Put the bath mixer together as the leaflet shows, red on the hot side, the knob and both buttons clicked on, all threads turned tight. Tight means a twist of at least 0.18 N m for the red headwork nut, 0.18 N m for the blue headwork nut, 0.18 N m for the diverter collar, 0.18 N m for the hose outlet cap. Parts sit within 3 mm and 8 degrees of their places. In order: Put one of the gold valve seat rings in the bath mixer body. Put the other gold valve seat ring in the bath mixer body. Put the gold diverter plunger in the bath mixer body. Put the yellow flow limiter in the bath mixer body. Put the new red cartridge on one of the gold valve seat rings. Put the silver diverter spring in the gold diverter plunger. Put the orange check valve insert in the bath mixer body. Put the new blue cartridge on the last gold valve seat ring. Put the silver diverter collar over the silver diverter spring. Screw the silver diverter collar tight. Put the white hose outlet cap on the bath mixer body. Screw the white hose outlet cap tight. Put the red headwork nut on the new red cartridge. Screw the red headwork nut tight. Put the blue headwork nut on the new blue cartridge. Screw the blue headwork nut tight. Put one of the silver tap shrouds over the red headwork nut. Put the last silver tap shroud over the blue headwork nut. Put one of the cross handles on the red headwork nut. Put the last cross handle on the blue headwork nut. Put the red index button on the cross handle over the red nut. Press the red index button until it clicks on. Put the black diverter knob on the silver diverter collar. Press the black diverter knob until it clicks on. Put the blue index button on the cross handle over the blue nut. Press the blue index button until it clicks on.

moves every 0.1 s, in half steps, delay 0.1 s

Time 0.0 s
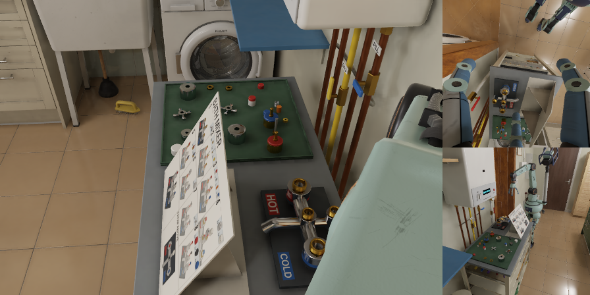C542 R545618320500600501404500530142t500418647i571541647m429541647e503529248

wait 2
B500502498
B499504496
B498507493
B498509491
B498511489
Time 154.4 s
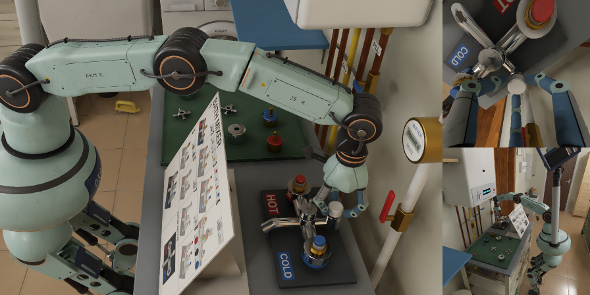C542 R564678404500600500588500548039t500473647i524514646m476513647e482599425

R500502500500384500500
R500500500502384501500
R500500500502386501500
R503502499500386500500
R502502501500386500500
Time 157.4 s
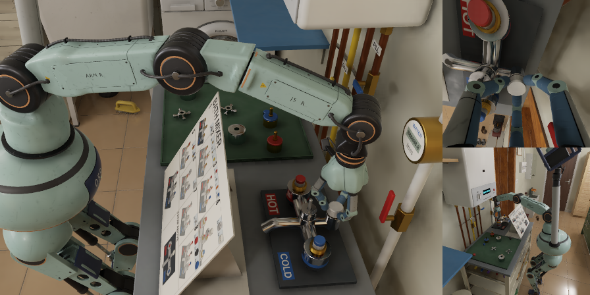C542 R564679404500600500594500467028t500479647i520510646m481513646e482599425

R501500498499618502500
R499500497497618501500
R499500497498620499500
R499500497498618499500
R499500497499618502500
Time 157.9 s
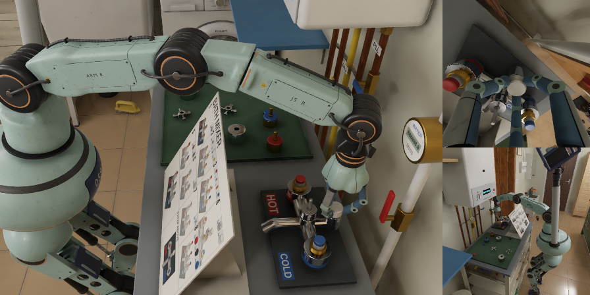C542 R564679404500600500501500400028t500479647i519511646m480512647e482599426

R499500497499610502500
R499500497500568500500
hold
R497500498500504500500
hold
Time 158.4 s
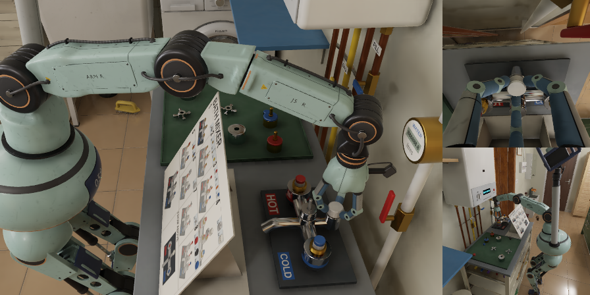C542 R565679404500600501450501413028t500479647i519511646m479512647e482600425

hold
R498498499t500507497i491498497m509493496
R498496499499490502500t500503499i497499499m503498499
R497496498499452502500t500499500i501500500m499501500
R497496498500408500500t500497500i503501500m497502500
R496496499501388498500t500496500i504502500m496503500
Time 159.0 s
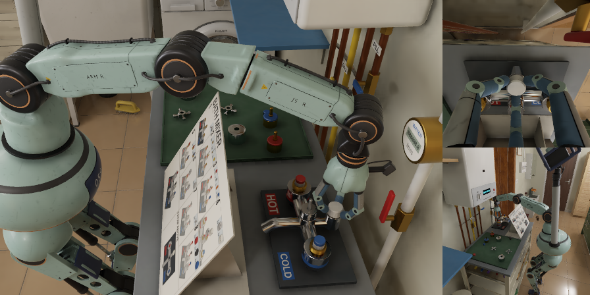C542 R564679404500600500463500407031t500477647i520512646m478512647e482600425

R497498501500386500500m497502500
R500500500500386500500i501501500m499501500
R500502500502384501500t500498500
R498500499502384501500t500499499i501500500
R498500499500386500500
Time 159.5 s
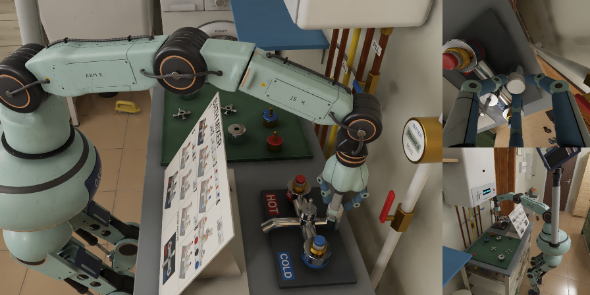C542 R564678404500600500572500430039t500473647i523513646m475514647e482599425

R500500500500386500500m501499499
R500500500502386501500
R500500500502388501500
R501500498500386500500
R501500498501384498500
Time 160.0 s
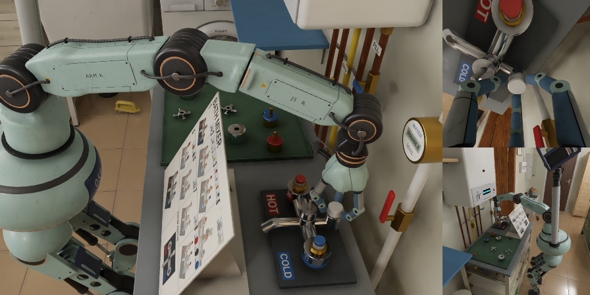C542 R564678404500600500598500518039t500472646i524513647m476513646e482599425

R500500500502384501500
R500500500500386500500
R501500498500386500500
R501500498500386500500
R500502500502384501500
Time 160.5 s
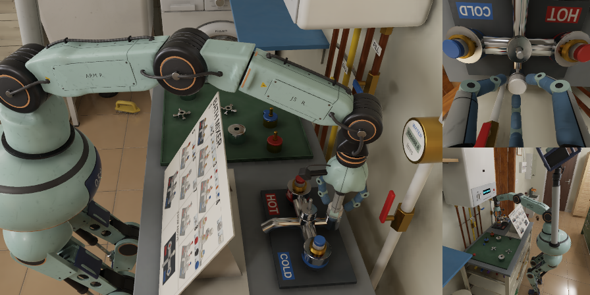C542 R564678403500600500531500595039t500472646i524513647m476513646e482599425

R502502501502386501500
R502502501501388498500
R500502500501386498500
R500502500500392500500
R500502500500434500500
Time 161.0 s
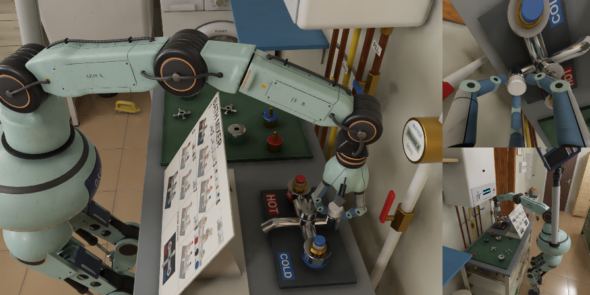C542 R564679403500600500431500572039t500472646i524513647m476513646e482599425

R502500501500476500500
hold
R500500500
R500500500500502500500t500505500i496498500m504498500
R500500500500510500500
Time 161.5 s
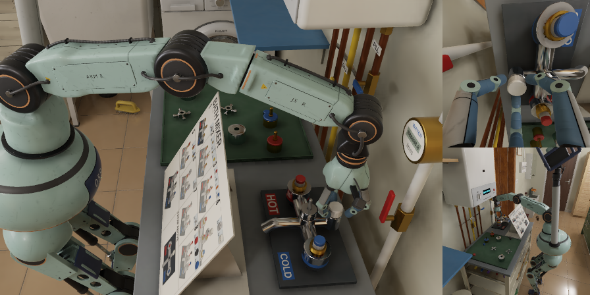C542 R564679403500600500413500548039t500472646i524513647m476513646e482600425

R500500500500520500500t500505500i496498500m504498500
R500500500500536500500t500505500i496498500m499501500
R498500499500554500500t500505500i499500500
R498502499500582500500t500502499i496499498m504497498
R500502500500606500500t500505497i491496496m509494496
